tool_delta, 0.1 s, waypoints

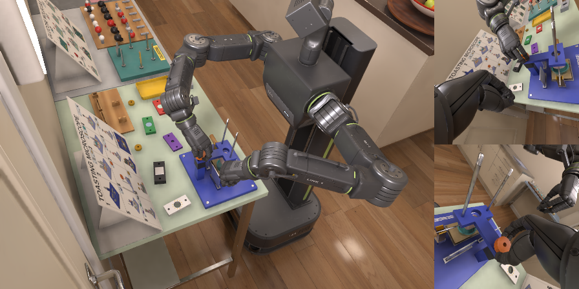R 6 898 719, 0 100 0, 75 0 -66, 30, tips 12 16 104, 20 59 106, 6 60 106, -8 34 55, -18 33 50. L 95 844 574, 0 100 0, 92 0 -39, 0, tips 12 -35 104, 20 -42 105, 5 -42 105, -8 -35 51, -18 -34 46. Base. Camera 1046, 5 76 64, 100 -6 0

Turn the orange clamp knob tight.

R499500500501500532484t501508498i500497498m500497498r500500499l500500499 L500500500500500499500t500496499i499503499m500501499r500500500l500500500 B500500499
